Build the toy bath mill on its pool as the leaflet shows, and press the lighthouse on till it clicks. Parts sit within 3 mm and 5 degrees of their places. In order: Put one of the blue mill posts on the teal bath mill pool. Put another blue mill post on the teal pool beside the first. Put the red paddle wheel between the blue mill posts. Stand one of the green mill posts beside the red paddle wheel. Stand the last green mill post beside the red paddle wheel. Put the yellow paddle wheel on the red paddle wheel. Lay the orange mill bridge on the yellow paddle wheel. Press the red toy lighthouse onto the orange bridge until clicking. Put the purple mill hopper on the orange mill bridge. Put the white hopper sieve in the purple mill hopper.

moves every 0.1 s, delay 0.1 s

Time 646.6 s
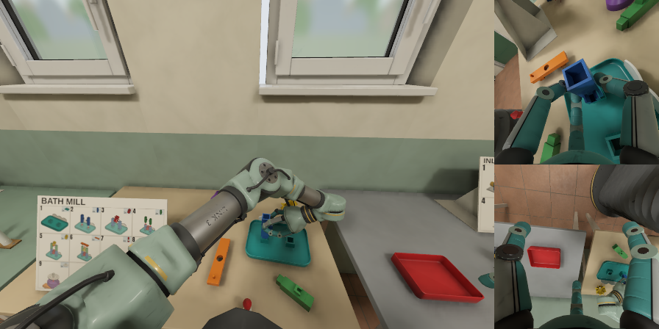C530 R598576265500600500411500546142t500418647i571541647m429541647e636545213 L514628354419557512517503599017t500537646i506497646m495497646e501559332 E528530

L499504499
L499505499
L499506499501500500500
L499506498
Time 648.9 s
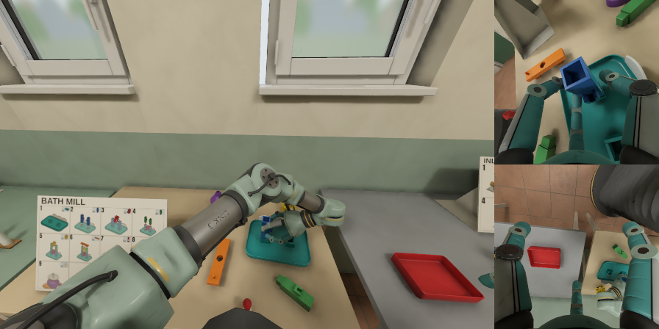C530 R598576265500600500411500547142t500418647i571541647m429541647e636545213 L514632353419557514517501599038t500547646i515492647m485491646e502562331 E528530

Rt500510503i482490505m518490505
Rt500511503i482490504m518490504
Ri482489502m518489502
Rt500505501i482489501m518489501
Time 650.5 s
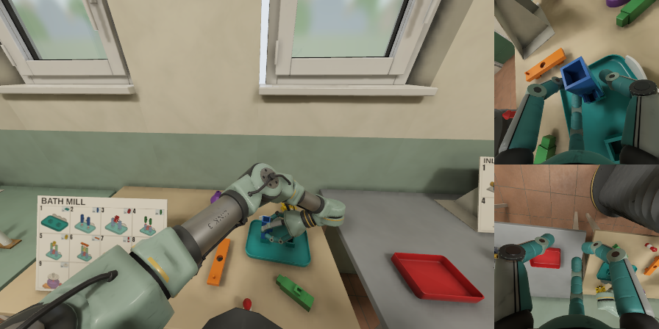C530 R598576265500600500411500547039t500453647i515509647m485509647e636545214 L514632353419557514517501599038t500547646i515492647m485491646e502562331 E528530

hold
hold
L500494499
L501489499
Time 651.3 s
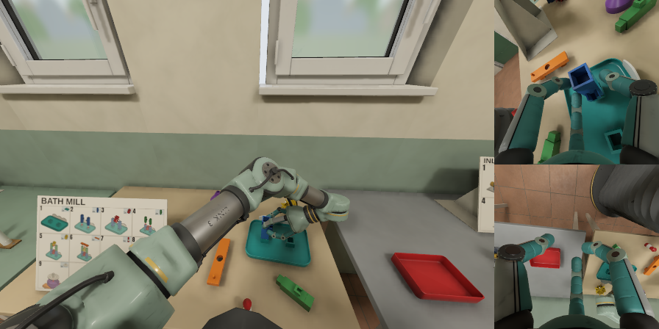C530 R598576265500600500411500546039t500453647i515509647m485509647e636545214 L516623353419557514517501599038t500547646i515492647m485491646e504555330 E528530

L505453498
L503448498
L501447499
L499450499
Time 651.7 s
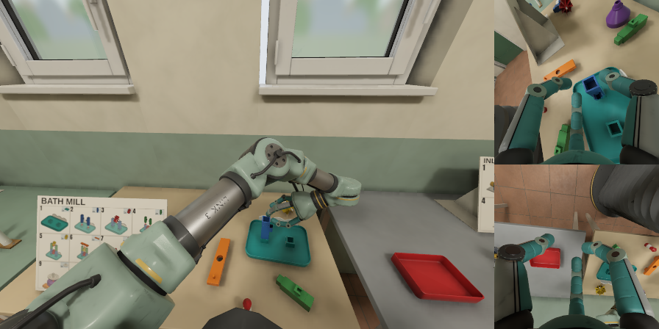C530 R598576265500600500411500547039t500453647i515509647m485509647e636545214 L518605353419557514517501598038t500547646i515492647m485491646e504541327 E528530

L498461499
L498473499500500501500
L498486500
hold
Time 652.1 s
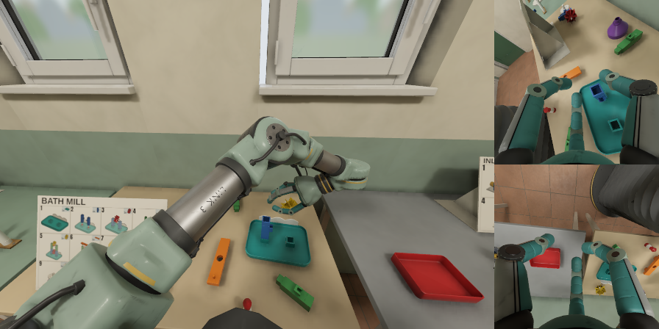C530 R598576265500600500411500546039t500453647i515509647m485509647e636545214 L519594353419557514517501598038t500547646i515492647m485491646e504533325 E528530

L498498499
hold
hold
hold
hold
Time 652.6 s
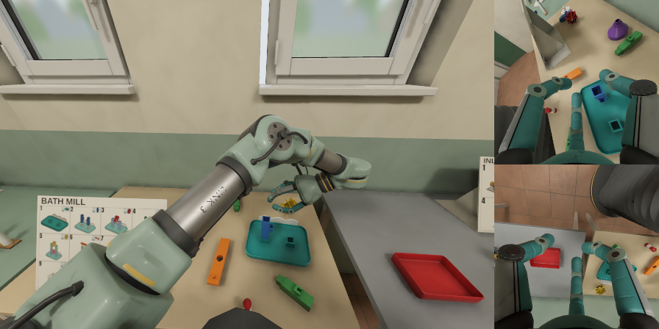C530 R598576265500600500411500546039t500453647i515509647m485509647e636545214 L518594352418556514517501598038t500547646i515492647m485491646e504532324 E528530

R498496500 L498497500
R498490500e500492501 L498491500e501497501
R498482499e500483501 L498482499e501488501
R498473499e500475500 L498473499e501479500
R498468499e499472501 L498468499e503474498
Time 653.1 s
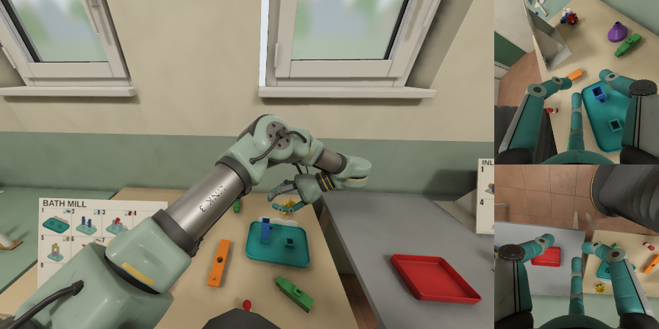C530 R597575265500600500411500546039t500453647i515509647m485509647e636544214 L518593352418556514517501598038t500547646i515492647m485491646e504532325 E528530

R499469499e500473501 L498469500e503475498
R499471500e500474501 L498471500e503476498
R499475500e500476501 L498475499e503479499
R498478500e500478501 L498478499e503481500
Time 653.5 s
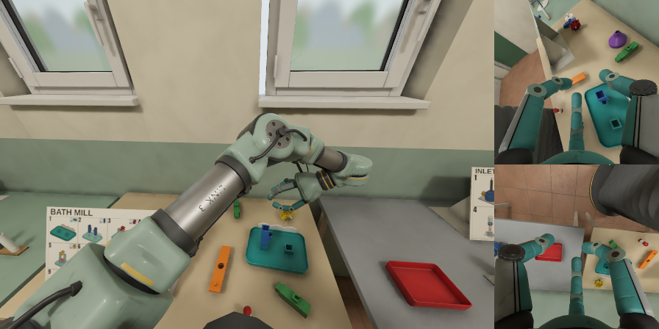C530 R598574265500600500411500547039t500453647i515509647m485509647e636543214 L518592353419556514517501599038t500547646i515492647m485491646e504531324 E528530

R498483500e501483501 L498484499e503486501
R498491499
hold
hold
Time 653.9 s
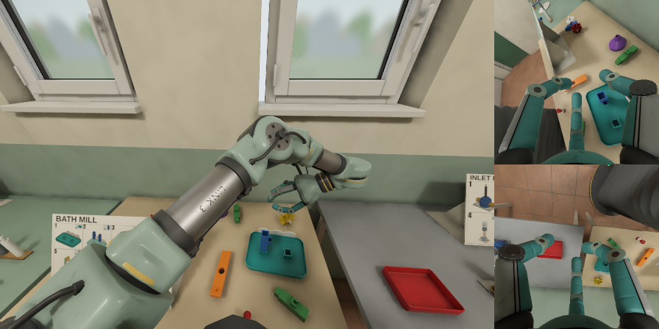C530 R598576265500600500411500547039t500453647i515509647m485509647e636545214 L518594352418556514517501598038t500547646i515492647m485491646e504533325 E528530

hold
hold
hold
B499502501
B497509503
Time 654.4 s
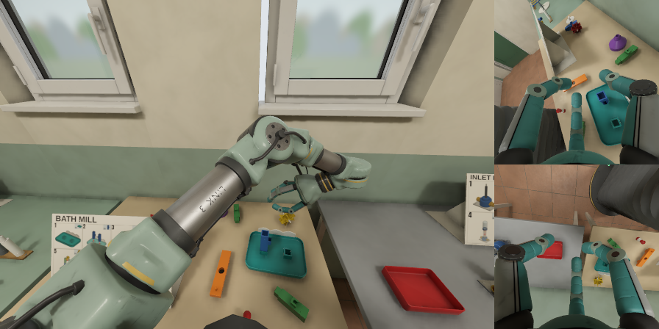C530 R597576265500600500411500546039t500453647i515509647m485509647e636545214 L518594352418556514517501598038t500547646i515492647m485491646e504532325 E528530

B493520506
B488532509
B484543513
B481551516
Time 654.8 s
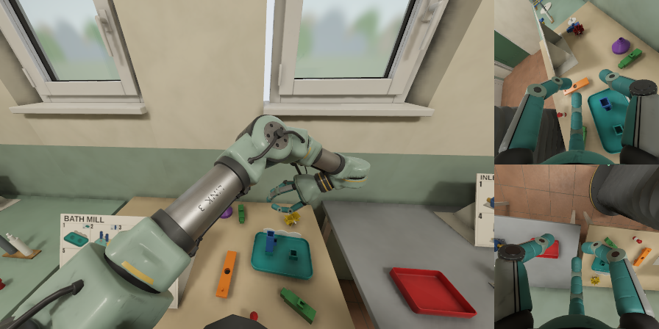C530 R596576265499600500411499546039t500453647i515509647m485509647e630544216 L517594353418556514517501599038t500547646i515492647m485491646e496532327 E528530

B479557518
B477561519
B476562519
B477560519
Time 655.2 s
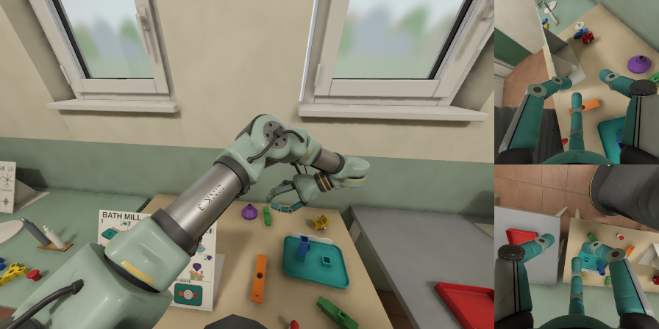C530 R597576265500600500411500546039t500453647i515509647m485509647e633545215 L518594352419556514517501598038t500547646i515492647m485491646e499532325 E528530

B479556518
B482550515
B485541512
B489530510
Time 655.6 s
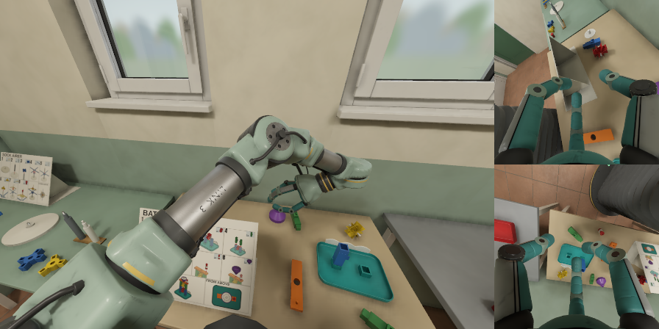C530 R598576265500600500411500547039t500453647i515509647m485509647e636545214 L519594352419557514517501599038t500547646i515492647m485491646e503533325 E528530

B493519507
hold
hold
hold
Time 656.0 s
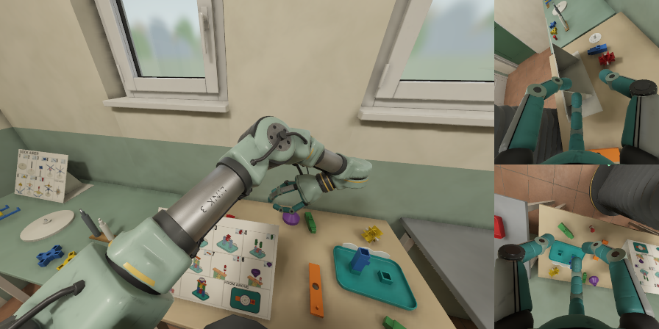C530 R599576265500600500411500547039t500453647i515509647m485509647e638545213 L519594352419557514517501598038t500547646i515492647m485491646e506533324 E528530

hold
hold
hold
hold
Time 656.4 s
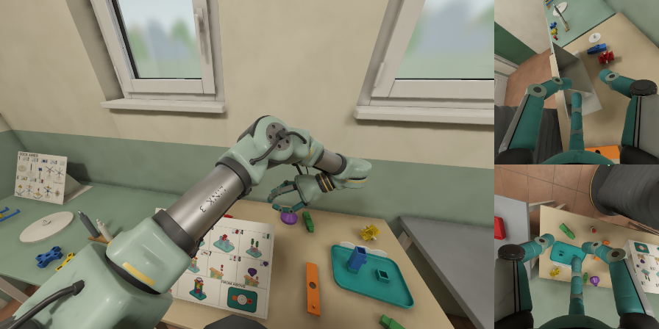C530 R597576265500600500411500547039t500453647i515509647m485509647e635545214 L518594352418556514517501598038t500547646i515492647m485491646e503532325 E528530

hold
hold
hold
hold
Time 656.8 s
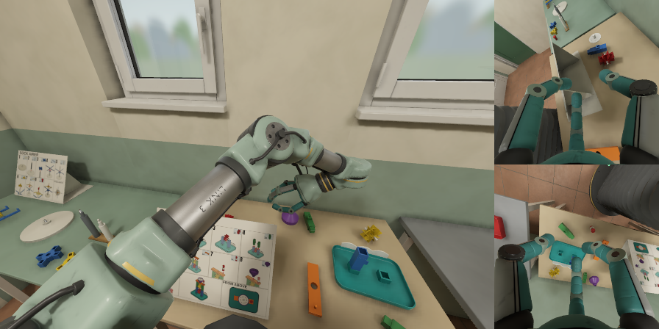C530 R598576265500600500411500546039t500453647i515509647m485509647e636545213 L519594352419556514517501598038t500547646i515492647m485491646e504532325 E528530

hold
E490500
E468500
E444500
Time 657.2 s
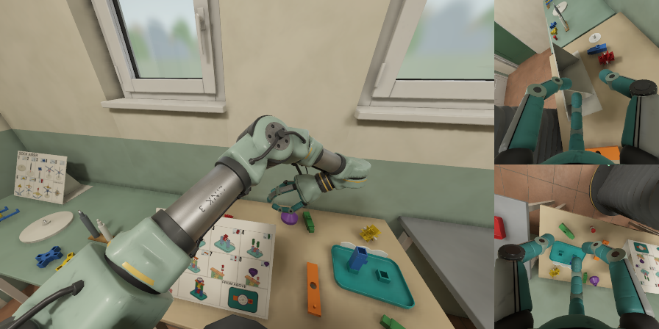C530 R597576265500600500411500546039t500453647i515509647m485509647e636545215 L517594353418556513517501599038t500547646i515492647m485491646e503532325 E528530

E434500
E447500
hold
hold
